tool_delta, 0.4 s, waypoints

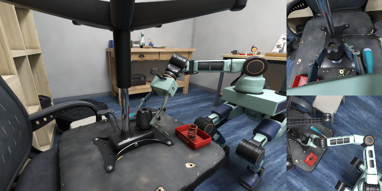R 11 263 489, -51 72 -47, -69 -2 72, 77. Base. Camera 886, 0 33 94, 100 0 0

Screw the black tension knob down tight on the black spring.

R502505500544504456500 B500500500
